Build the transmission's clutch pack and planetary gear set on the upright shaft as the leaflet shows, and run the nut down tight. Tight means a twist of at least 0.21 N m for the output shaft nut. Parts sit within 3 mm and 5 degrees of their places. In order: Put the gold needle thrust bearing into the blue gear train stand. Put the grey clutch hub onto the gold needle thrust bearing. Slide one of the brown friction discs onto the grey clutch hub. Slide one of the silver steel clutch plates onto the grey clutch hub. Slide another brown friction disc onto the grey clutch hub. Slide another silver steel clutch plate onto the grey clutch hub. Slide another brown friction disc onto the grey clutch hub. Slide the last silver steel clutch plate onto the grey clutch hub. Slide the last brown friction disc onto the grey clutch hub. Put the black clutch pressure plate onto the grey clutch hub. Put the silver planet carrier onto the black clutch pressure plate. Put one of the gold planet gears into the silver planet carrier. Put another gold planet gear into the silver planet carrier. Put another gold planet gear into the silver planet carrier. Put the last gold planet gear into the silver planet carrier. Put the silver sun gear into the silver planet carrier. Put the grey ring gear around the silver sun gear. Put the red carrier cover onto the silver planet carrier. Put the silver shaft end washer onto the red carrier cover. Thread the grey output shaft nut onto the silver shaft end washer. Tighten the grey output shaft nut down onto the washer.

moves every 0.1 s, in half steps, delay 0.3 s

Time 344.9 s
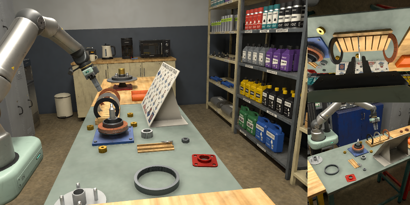C516 R424573569543590501488504599018e385489484

R504514498
R510528499
R514536501
R514534501
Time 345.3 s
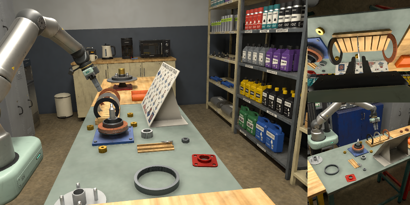C516 R424573569542591502488504599018e386489484

R510524501
R506512500
R502504500
hold
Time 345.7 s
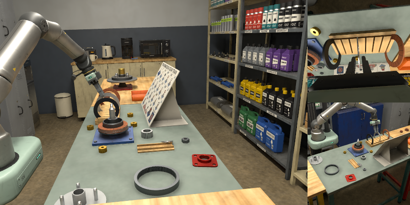C516 R427581569542591502488504599018e387492486

hold
R500498500500500500482
hold
hold
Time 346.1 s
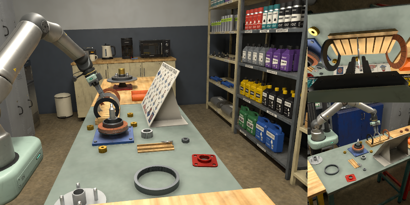C516 R428582569542591502488504599018e387492487

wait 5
R498498500
hold
hold
R500500500
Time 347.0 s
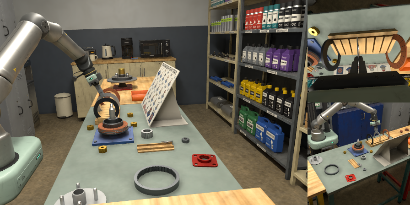C516 R428581569542591502488504599003e387492487

hold
R500496500
R500476500
R500454498500500498500
R501436490494498498500
R503426482488498495500
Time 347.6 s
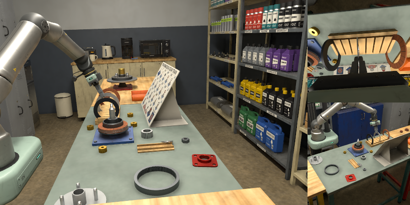C516 R428581569542591502488504599003e387492487

R508416468478496493500
R509414456471492490500
R511416451467490490500
R511422449467490490500
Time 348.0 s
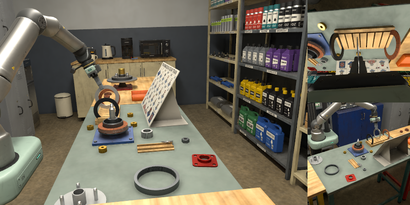C516 R428568567544590498487508599003e386488483

R513430449467490490500
R513438447467490488500
R511452447465492488500
R511464449465492488500
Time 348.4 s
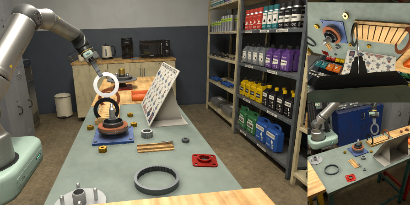C516 R430550557550584481481532593003e384485480

R511476449467490490500
R511486445467490490500
R511496445467490488500
R511508447467490488500
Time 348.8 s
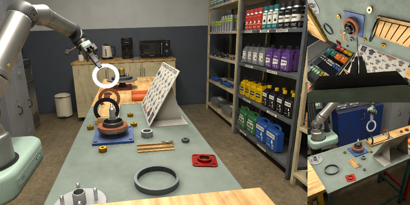C516 R433539546559573465479556580003e382482478

R511518447467490490500
R511526447467490490500
R511538445467490490500
R511546445467490490500
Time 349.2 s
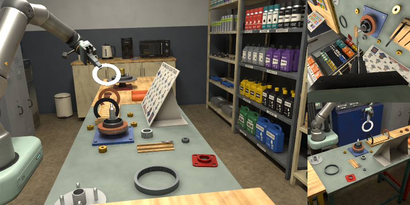C516 R435538534567557454478575562003e380480475

R511554445467490490500
R509560446469490490500e505516516
R511562447469490490500
R511562451471492490500
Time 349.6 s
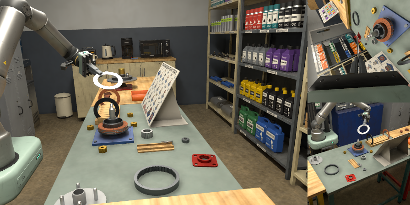C516 R438546521575539447480590539003e379479475

R506554464478494493500
R503542478486496495500
R501522488
R500506496498500500500
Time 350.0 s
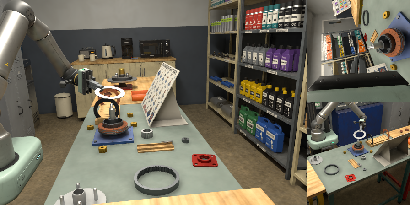C516 R440560510581520446486598515003e379483479

R500498500
hold
R500502502
R502522502
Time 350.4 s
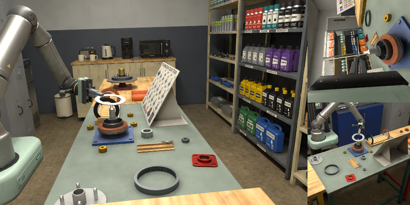C516 R441566507583516446487599509003e379486482

R502546502
R502572500
R502586500
R502574500
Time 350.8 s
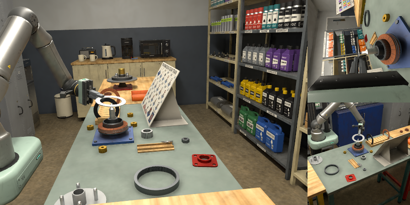C516 R441569507583516446487599509003e380487484

R500554500
R498540500
R500532500
R500518500
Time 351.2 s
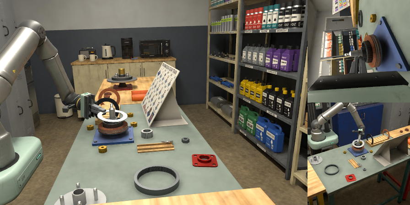C516 R441585507583516446487599509003e381498492

hold
hold
hold
R500500500500500500510
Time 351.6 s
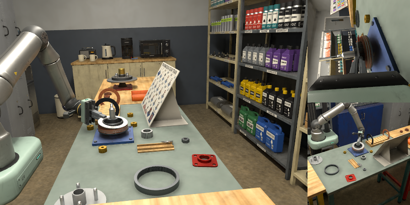C516 R441591507583516446487599509003e382503495

R500500500500500500507
hold
hold
R492498506
R477498515
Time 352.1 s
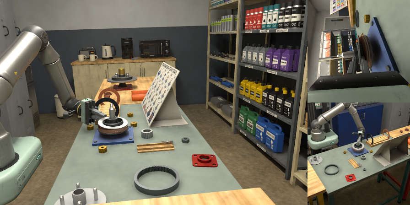C516 R441591507583516446487599509009e382503495

R463494520
R457486515
R449466509
R440440502504500498500
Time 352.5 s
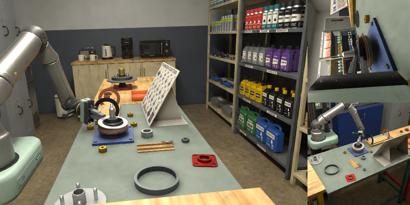C516 R439591508583516446487599509009e381503496

R435430510512500499509
R438436532524500499500
R451454555532500500500
R466474566536500498500
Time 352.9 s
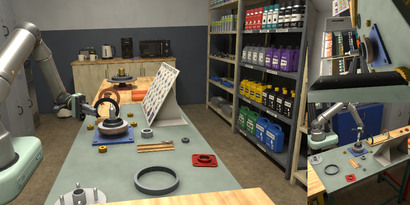C516 R428583511583516447487599510009e375498493

R479492575536500498500
R487504577536500498500
R493508578538498498500
R495510580538498498500
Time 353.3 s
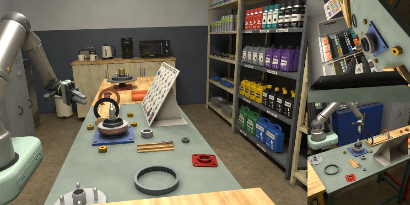C516 R417573521583527452488594532018e370491487

R495510580538498498500
R495512580538498498500
R495510580538498498500
R495508582538498498500
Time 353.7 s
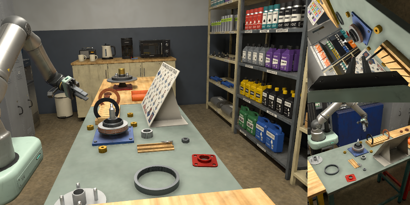C516 R415574539584539461489581557018e368495491

R495508582538498500500
R497508580540498500500
R497510580538498498500
R495508582538496498500
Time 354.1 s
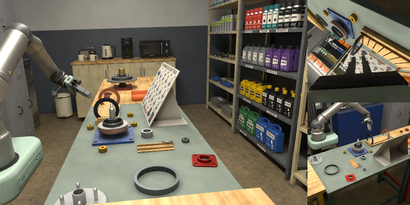C516 R413576556584547474490562578018e367501495

R495508582538496498500
R495508582538498498500
R495510582538498498500
R495510580538498498500
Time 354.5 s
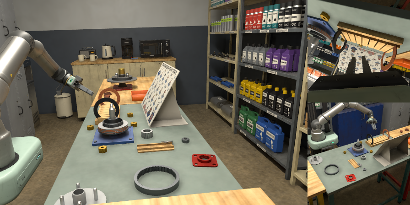C516 R412578574585552490489537592018e366508499

R498510570534498498500
R499514554526498498500
R498512532516498499500
hold
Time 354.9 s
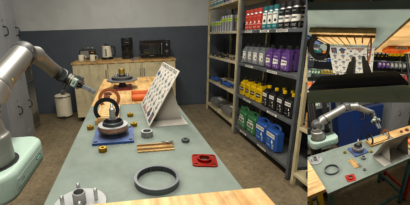C516 R411579592586552505489509599018e364519504

R500500502
hold
hold
hold
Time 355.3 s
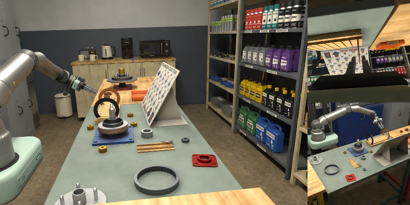C516 R411582600586550512488496599018e364525506

R514508503
R526516506
R534520506
R534518504
R524512503
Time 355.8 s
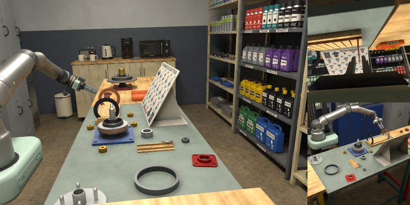C516 R412582600586550513488496599018e364526506

R512506503
hold
hold
R500500500500500500482
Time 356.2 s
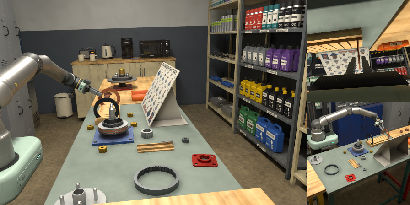C516 R418586601586550512488496599018e367529507

hold
hold
hold
hold
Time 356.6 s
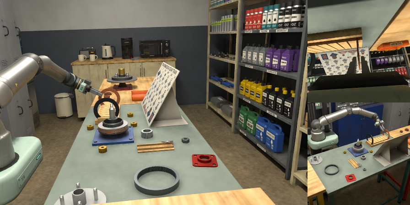C516 R419586601586550512488496599002e368530507

hold
R500478500
R500456498
R500446492496500500500
R503448482492500498500
R509448456482500497500e509436477
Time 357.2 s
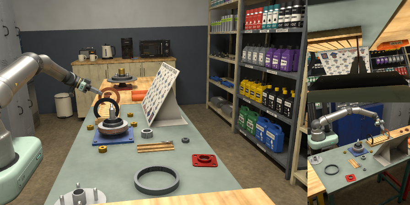C516 R419583601586550512488496599002e368529507

R510446432472496496500
R515448419466496496500
R513450413464496496500
R515454413464496496500
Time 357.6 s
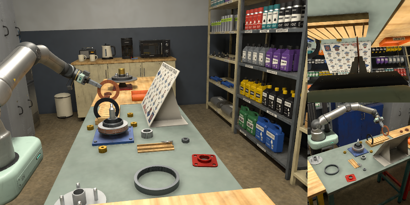C516 R420572594586550509487506599002e368518504

R515456413464496496500
R515462415464498496500
R515468415464498496500
R517474417462496496500
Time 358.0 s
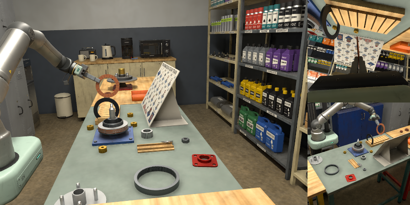C516 R423561575588548499483532593002e369499494

R517476417462496496500
R517482419464498496500
R517488421464498496500
R517494423464498496500
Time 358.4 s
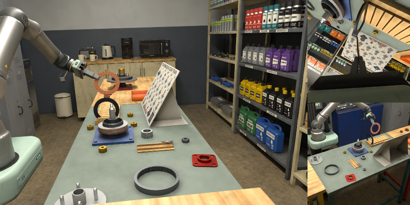C516 R427554557589544490481557580002e370487484

R519500423464498494500
R519506425464498494500
R518512427464498496500
R518516429464498496500
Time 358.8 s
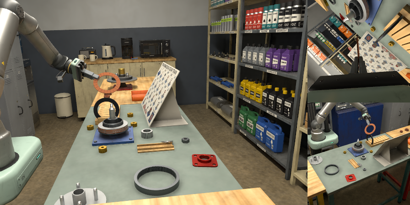C516 R430552540591537481482577562002e371480477

R518522431464498494500
R518528433464498494500
R518532433464498494500
R518532435466498494500
